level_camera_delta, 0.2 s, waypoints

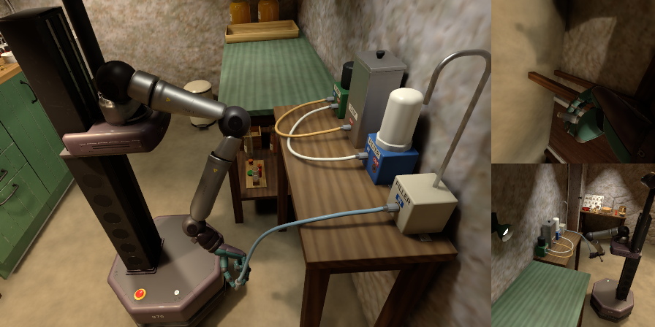R -87 887 496, 19 60 -78, 85 30 44, 15, tips 16 30 124, 23 61 126, 7 60 125, -10 40 61, -20 39 55. Base. Camera 1402, -4 62 78, 100 7 0

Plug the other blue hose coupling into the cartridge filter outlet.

R505461526509512493485t503531486i498483493m499485493r500500497l500500499
